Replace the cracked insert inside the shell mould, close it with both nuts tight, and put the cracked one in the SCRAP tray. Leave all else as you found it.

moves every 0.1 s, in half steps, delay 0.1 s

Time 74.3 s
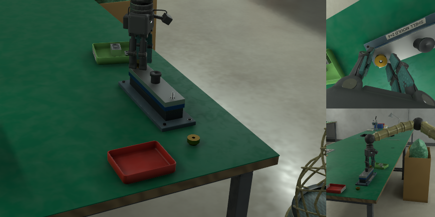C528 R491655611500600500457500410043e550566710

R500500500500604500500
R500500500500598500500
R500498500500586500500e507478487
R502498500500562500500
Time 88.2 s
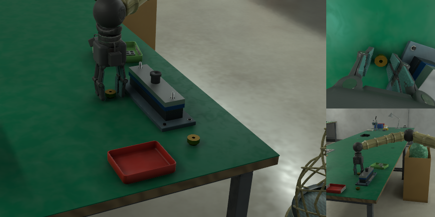C528 R470672596500600500590500544047e539594691

R502420500
R508408497500500500509
R526408494
R545418490500500500505
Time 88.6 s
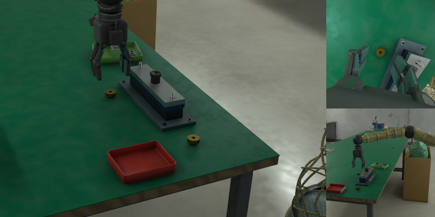C528 R472655595500600500590500544071e540586692

R569444484
R589470479500500498503
R597490478e508482521
R593498479e505490518
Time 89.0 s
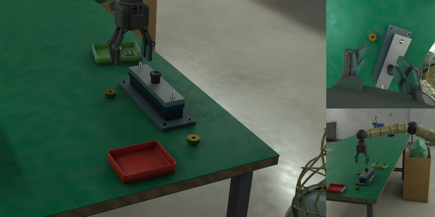C528 R490644591500600500590500544079e544576698

R573502484e503494510
R549502488
R525500492
R512500495
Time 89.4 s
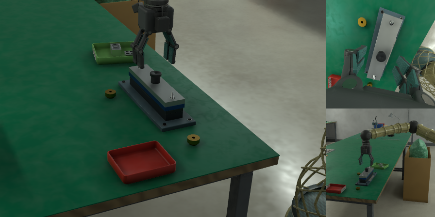C528 R502644588500600500590500544079e544575699

hold
hold
hold
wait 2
R500528498
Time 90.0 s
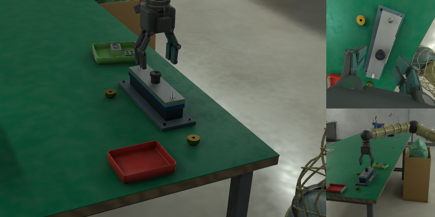C528 R502644588501600500590500544079e544575699

R500558498
R500568498
R500560498
R502550500500500502500
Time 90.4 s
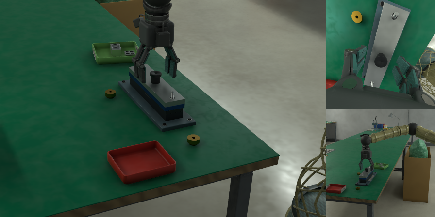C528 R502656587501600500590499544079e543579699

R500538500
R500522500
hold
hold
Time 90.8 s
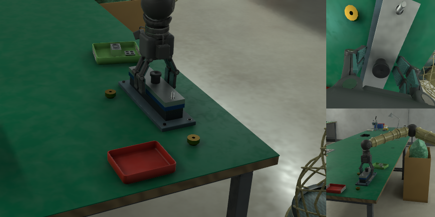C528 R502663587500600500590500544079e542583698

R500498500500500500460
R500500500500500500460
R500500500500500500460
R500500500500500500460
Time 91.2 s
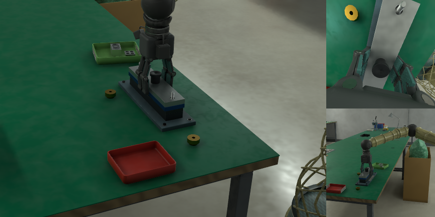C528 R502663587500600500590500544058e542583698

R500500500500500500490
R500500500500500500490
R500500500500500500490
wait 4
R500482498
R500462498
R502446498
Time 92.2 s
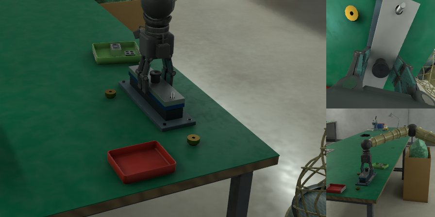C528 R502661587501600500590500544058e542583698

R502440500
R504440502
R510434505
R538446519
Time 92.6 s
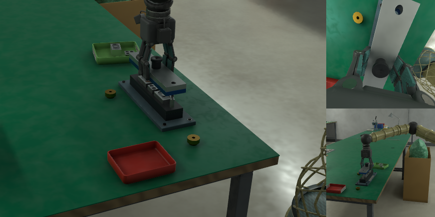C528 R503649588500600500590500544058e544576700

R567466533e514484549
R582490544e515494557
R580504544
R571526536
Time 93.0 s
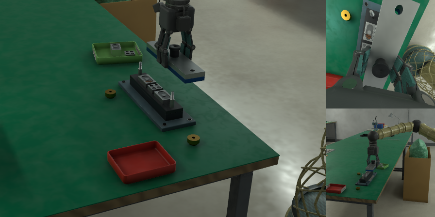C528 R519646596500600499590501544058e548573711

R558550527
R535574517
R515584507
R504574502
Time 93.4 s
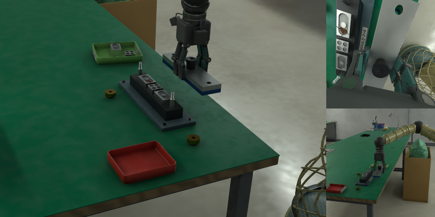C528 R527661600500600499590500544058e547579715

R502562502
R502542500
R502532500500500500518
R502514498
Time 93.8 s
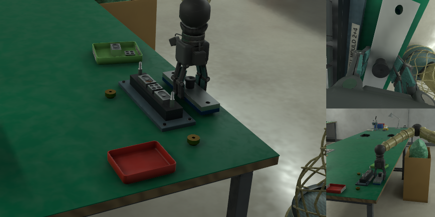C528 R527673600500600499590500544063e545584714

hold
hold
hold
hold
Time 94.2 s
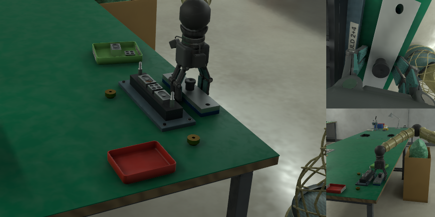C528 R528674600500600499590500544076e545584714

R500474500e502494504
R500448500500500500496e506482506
R500426500e511468507
R496416500502500500487e512462505
